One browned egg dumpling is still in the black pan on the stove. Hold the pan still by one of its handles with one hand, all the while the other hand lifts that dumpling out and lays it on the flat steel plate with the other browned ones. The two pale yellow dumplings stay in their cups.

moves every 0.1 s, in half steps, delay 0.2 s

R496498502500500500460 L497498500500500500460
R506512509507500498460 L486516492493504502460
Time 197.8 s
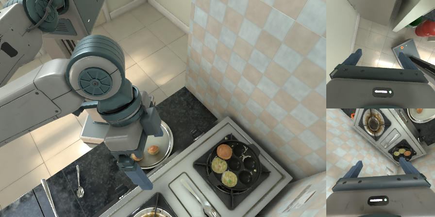C561 R490605279527591469514528595110e391582276 L517634518524596484436504424110e443544583

R517534520519502494460 L471544479482508504460
R528552533528502493500e512526497 L457568463474512505500
R535558541533504492460e510522497 L452578454468514506460
R533558542535504493462e515552496 L450578450468514506464
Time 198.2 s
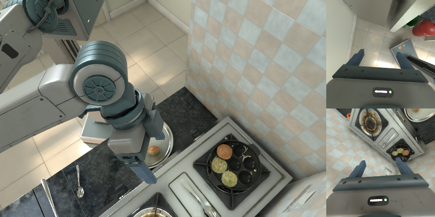C561 R492610281530593476516520597070e392586275 L514640515521595476433496426074e443556589

R531556543536506492500e528584496 L448576446465514507500
R525550536532506494500e521574498 L454564448471510506500e473686527
R518538526526506495500e510538500 L463550455476508505500e464696511
R512528521520504497500e503514500 L472536467485504504500e474652498
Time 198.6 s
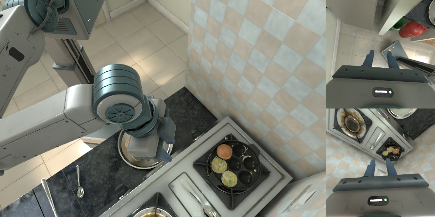C561 R498619288533594492519501598032e394592275 L506652507515590459428482433038e440579595

R508522519515504496500 L476530472488504503500e475616494
R508518519515504496500 L478528476488502503500
R508520519515504496500 L478528476486502505500
R514528525524508495500 L470542463480502507500
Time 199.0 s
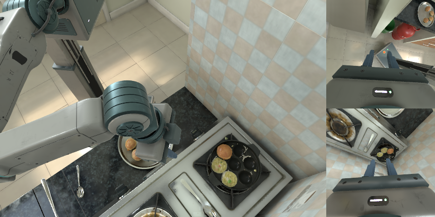C561 R501625292535594504522488597032e396597275 L501660500512585449427473438038e435610596

R521540535532510497500 L459562447473502510500
R525548543541514495500 L447580433468502513500
R526550549545516493500 L442586427468500516500
R524548545544518495500 L443588425470498517500
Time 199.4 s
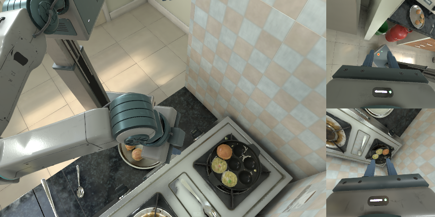C561 R505631297538591518526471592032e397604275 L495670492507577437428460444038e427633591

R522544544544518495500 L442588427471496519500
R521538543545518496500 L442588427473496523500
R521536538545520496500 L445588427475496524500
R521532535544520498500 L445590427479496525500
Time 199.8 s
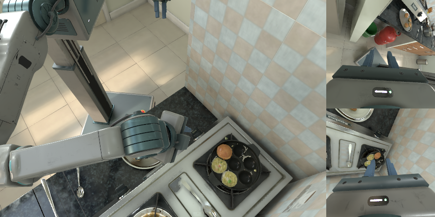C561 R509639305543582536534448578032e397608276 L486685480500565424434443451038e411663571

R522530534544522498500 L445590427482496524500
R519524532543522499500 L444588428485496524500
R519522529543522499500 L445588429487498525500
R518518526543522499500 L445588429491498526500
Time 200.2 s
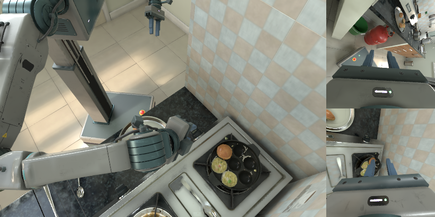C561 R513645310550570551542429557032e396615277 L476701467493555417445428457038e396681545

R519518524543522499500 L445590429493500527500
R517514520542524501500 L445590429495504526500
R517512518542524501500 L444590428498506526500
R516510515540524503500 L445590429501508526500
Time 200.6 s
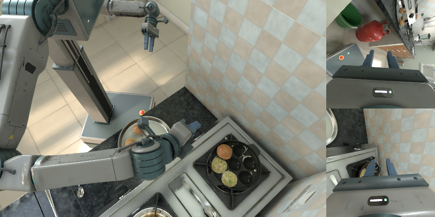C561 R517649314558556560548418531032e395622279 L467717454485549414457418461038e387688521

R517508510542524501500 L444590428504510525500
R517506508540526503500 L442590430504514525500
R518504503540526503500 L441590431507518525500
R516502499540526503500 L437586431508522526500
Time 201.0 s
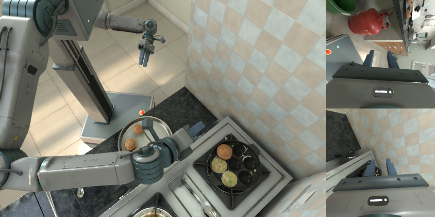C561 R520651315566541563551414503032e393627281 L458733442473547416468413462038e384690500

R515502496540526503500 L435582430509524524500
R515500494540526503500 L448560446508520519500
R516500489540526503500 L468532469
R515498486539526501500
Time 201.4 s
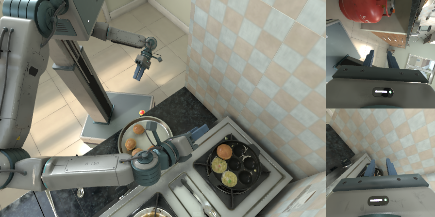C561 R523652314575527560551418474032e392631282 L447747430456545422476411462038e387691484

R515496486539526501500 L496500502500502500500
R515494484540526503500
R514496478540526503500
R513496475539528504500
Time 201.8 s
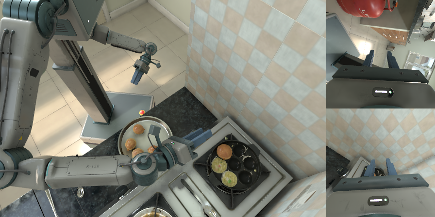C561 R526652312584515553545428448032e390636284 L445748429453545424476411462038e388690483

R513496472539528504500
R511494471539528504500
R511494471539526504500 L499498502
R513494470541526505500
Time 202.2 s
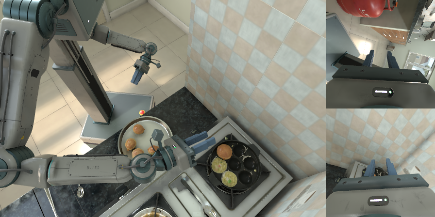C561 R529652307591505541536444426032e389639286 L446748429453545424476411462038e388690483

R512494467540526507500
R512494467540526507500
R511494468540526507500
R511494468541524508500
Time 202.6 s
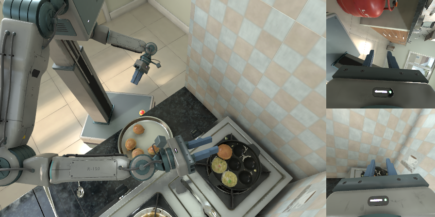C561 R531651301596500527525465410032e388641287 L446748429453545424476411462038e388690483

R511492471540522510500
R511492471542522511500
R512492474542522511500
R508492479534518511500
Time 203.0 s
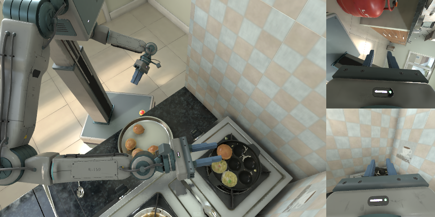C561 R533650295599501513513489401032e389642288 L446748429453545424476411462038e388690483

R504494488526512509500
R504494495517506508500
R503496500514504505500e506500499 Le501500498
R504496498514504505500
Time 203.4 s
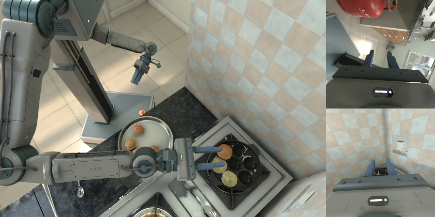C561 R535650292600505505505508400032e389642287 L446748429453545424476411462038e388691483

R504494498514504505500
R504498498520506510500
R507494498529506514500
R507492500537506517500
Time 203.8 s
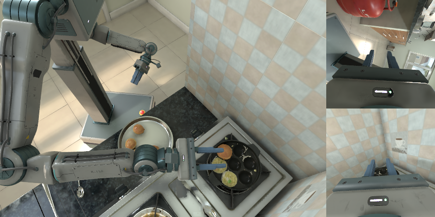C561 R536650291600508503502517401032e391642288 L446748429453545424476411462038e388690483

R508492503539504521500
R506492509539500524500
R503494512539498524500
R500496513539496524500
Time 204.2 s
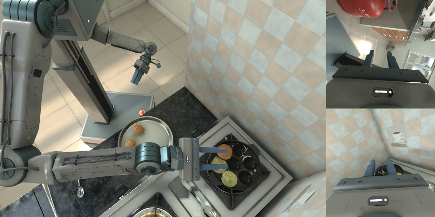C561 R537649291598519504496538408032e393640286 L446748429453545424476411462038e388690483

R497500510538494526500
R494504508538492526500
R491510506538492526500
R487516500538492526500
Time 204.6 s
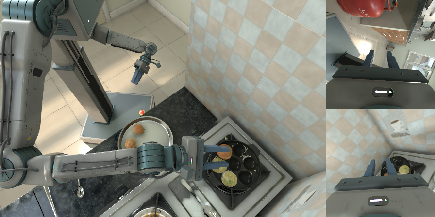C561 R538650292594531512491558419032e396638285 L446748429453545424476411462038e388690483

R485522494538492526500
R480528487538494526500
R477536481538496526500
R472542474539498524500
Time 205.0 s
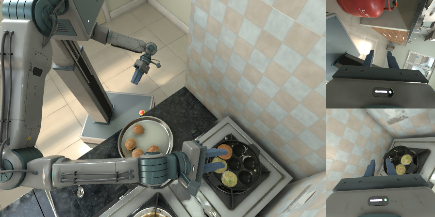C561 R535654291588541525485573434032e397636284 L446748429453545424476411462038e388690483

R470548470541498525500
R465552467539500524500
R460556463539502524500
R457558461541504523500
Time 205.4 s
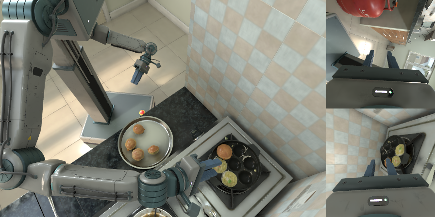C561 R531662286581546536474584453032e397637284 L446748429453545424476411462038e388690483

R453558460542504521500
R463542470532504514500
R478522483518502509500
hold
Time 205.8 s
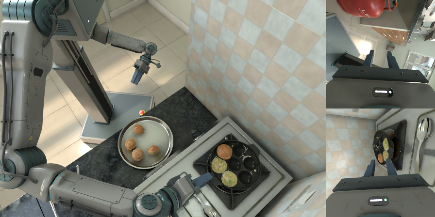C561 R524672279576545546463589474032e397639285 L446748429453545424476411462038e388690483

hold
hold
hold
hold
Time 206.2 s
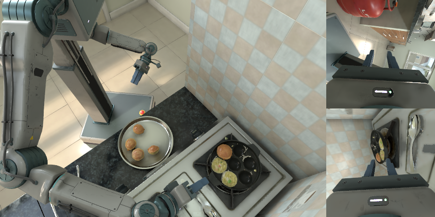C561 R523673278576545547461589477032e397639285 L446748429453545424476411462038e388690483

R496494502
L498498503
hold
R498494503
L499498502
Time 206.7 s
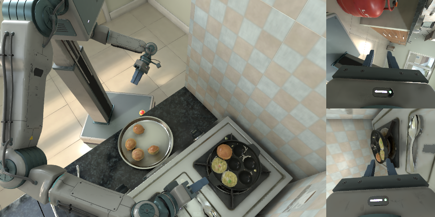C561 R522673278576545547461589477032e397639285 L445748429453545424476411462038e388690483

hold
hold
R512516507
R527536510
R539552514498500499500
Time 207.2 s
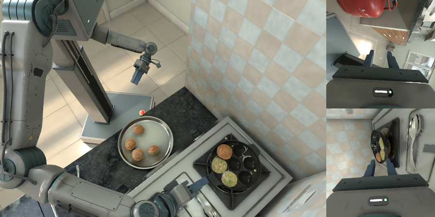C561 R522673278576545547461589477032e397639285 L445748429453545424476411462038e388690483

R544556518
R546548522
R545538526
R540526527
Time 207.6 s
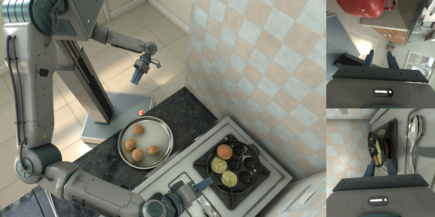C561 R529682280576545547461589476032e406652293 L446748429453545424476411462038e388690483

R534518525
R527514520
R522510517
R513506512
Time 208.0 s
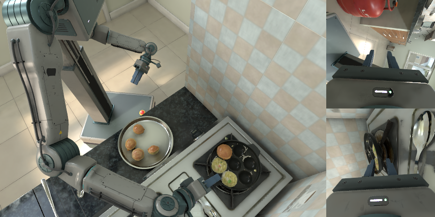C561 R536687284576545547462589476032e413658298 L445748429453545424476411462038e388690483

hold
hold
hold
R497496500500500500468
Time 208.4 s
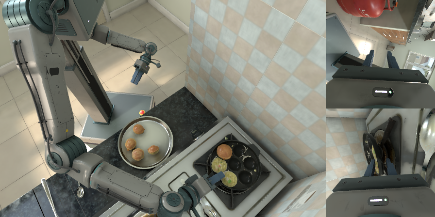C561 R539689286576545546461589476032e415659299 L445748429453545424476411462038e388690483

hold
R499496502
hold
hold
hold
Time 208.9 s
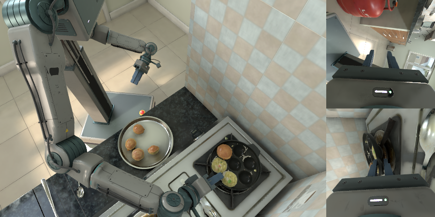C561 R539688286576545547462589476015e415659299 L445748429453545424476411462038e388690483

hold
R499488502504502495500
R499478502508502489500
R497472500513502482500
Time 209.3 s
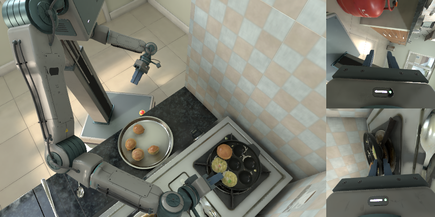C561 R539688286577544547463590476015e415660299 L445748429453545424476411462038e388690483

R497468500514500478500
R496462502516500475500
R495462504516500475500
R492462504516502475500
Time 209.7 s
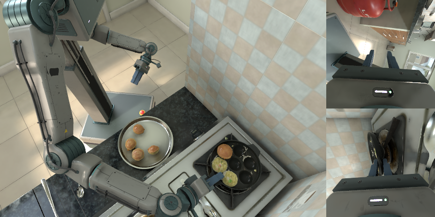C561 R539685286580533549472594482015e414660299 L446748429453545424476411462038e388690483

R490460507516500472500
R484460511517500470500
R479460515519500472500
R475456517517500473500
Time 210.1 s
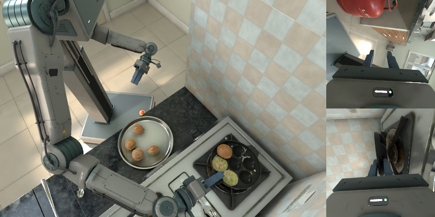C561 R538680286584518551485598490018e411660299 L446748429453545424476411462038e388690483

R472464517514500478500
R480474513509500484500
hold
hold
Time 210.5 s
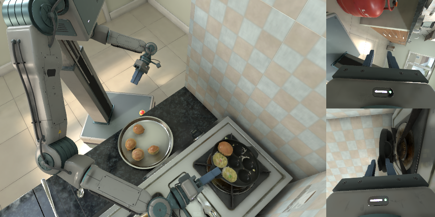C561 R534674288586502552499600499032e406660299 L445748429453545424476411462038e388690483

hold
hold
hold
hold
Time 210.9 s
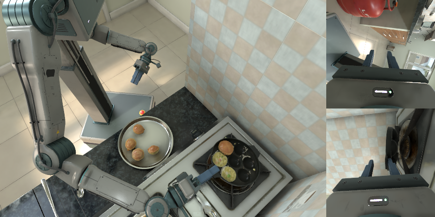C561 R534674288586499552501600500044e406660299 L445748429453545424476411462038e388690483

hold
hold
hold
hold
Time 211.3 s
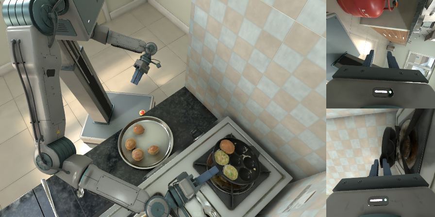C561 R534674289586500552500600500008e406660299 L446748429453545424476411462038e388690483

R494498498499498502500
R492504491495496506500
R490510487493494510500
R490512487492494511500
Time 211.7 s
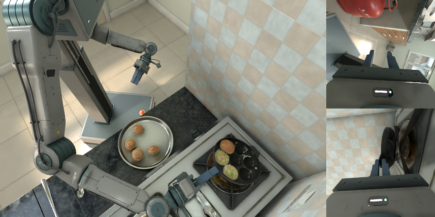C561 R534675288585502552499600499007e406659298 L446748429453545424476411462038e388690483

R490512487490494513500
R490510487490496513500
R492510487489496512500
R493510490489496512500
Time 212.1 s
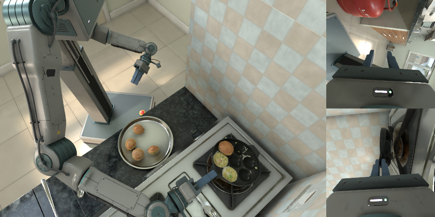C561 R533678286582512555490599494005e408658297 L446748429453545424476411462038e388690483

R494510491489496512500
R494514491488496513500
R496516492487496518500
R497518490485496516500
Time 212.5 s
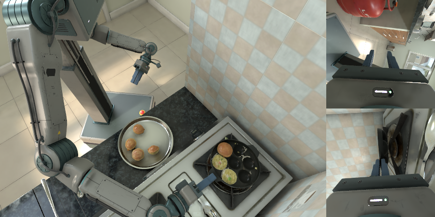C561 R532680284580521557483598488005e410657297 L445748429453545424476411462038e388690483

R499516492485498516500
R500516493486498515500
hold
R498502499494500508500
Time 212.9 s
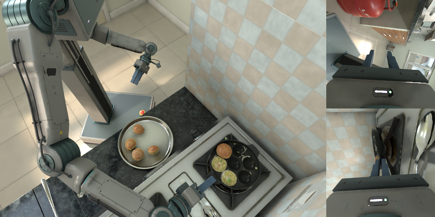C561 R532684282576532557475595481007e413656296 L445748429453545424476411462038e388690483

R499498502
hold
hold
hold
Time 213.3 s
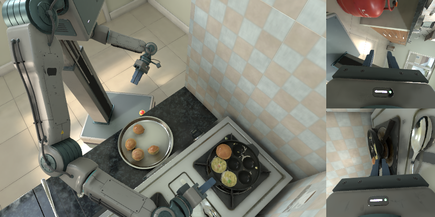C561 R532685282574537556471593478007e413656296 L445748429453545424476411462038e388690483

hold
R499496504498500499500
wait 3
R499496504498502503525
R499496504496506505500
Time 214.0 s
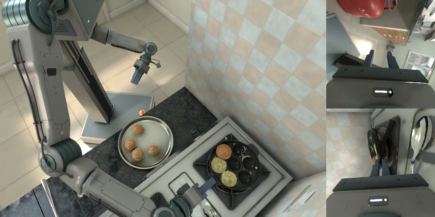C561 R532685282574536556471593478007e413656296 L445748429453545424476411462038e388690483

R499496504494508505500
R502498504492510507500
R505500506495508506500
R508504509496506505500
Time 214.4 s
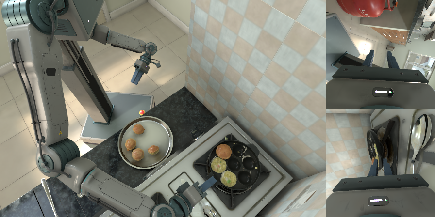C561 R532685282575539553468592477032e411655296 L445748429453545424476411462038e388690483

R512504511498506503500
R515506514498504503500
R516506515498504503500
R518508516498506503500
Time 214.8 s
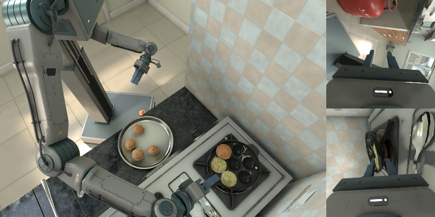C561 R534686283576542549464591477032e412657297 L445748429453545424476411462038e388690483

R518508516496506505500
R516506515
R510502510
hold
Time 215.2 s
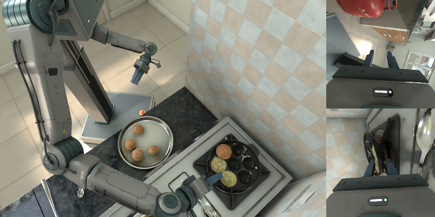C561 R538688286576545546462589476032e414659299 L445748429453545424476411462038e388690483

hold
hold
hold
hold
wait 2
